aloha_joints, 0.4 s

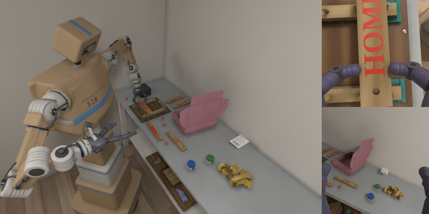R joints 7 55 34 128 -59 26 152, 370 -261 486, 51 86 -7, 83 -46 33, 126, tips 0 -74 146, 0 74 147. L joints 33 101 -100 119 -5 -1 140, 175 445 74, 30 -30 -91, -68 -74 2, 36, tips 0 26 130, 0 -27 130. Torso joints 599. Base. Camera 655 -760 1030, -20 77 -61, 96 27 3
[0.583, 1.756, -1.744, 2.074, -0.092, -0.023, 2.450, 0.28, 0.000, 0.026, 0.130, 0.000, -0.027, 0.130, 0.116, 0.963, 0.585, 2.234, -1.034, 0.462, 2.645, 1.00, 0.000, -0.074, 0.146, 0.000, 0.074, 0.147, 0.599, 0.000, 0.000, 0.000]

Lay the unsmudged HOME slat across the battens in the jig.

[0.535, 1.768, -1.829, 2.075, 0.033, 0.004, 2.395, 0.17, 0.000, 0.012, 0.124, 0.000, -0.007, 0.121, 0.116, 0.962, 0.586, 2.235, -1.034, 0.462, 2.645, 1.00, 0.000, -0.074, 0.146, 0.000, 0.074, 0.147, 0.599, 0.000, 0.000, 0.000]
